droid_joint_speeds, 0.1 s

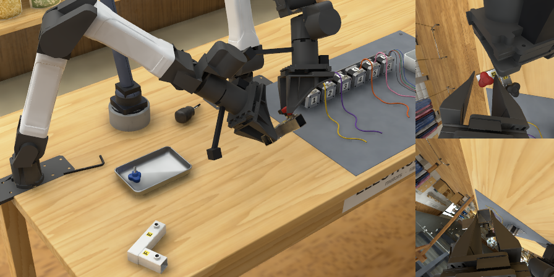R joints 60 19 108 -1 91 -59, 353 135 98, 41 70 -58, -69 -18 -70, 25. L joints 5 -20 125 40 73 73, 351 182 155, 51 -34 -79, -71 34 -61, 40. Camera 1216 -700 986, -63 49 -60, 60 80 2

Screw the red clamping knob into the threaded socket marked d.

[0.00, 0.00, 0.00, 0.00, 0.00, 0.00, 0.81, -0.02, -0.63, 0.90, -0.89, -0.07, 1.35, 0.47]
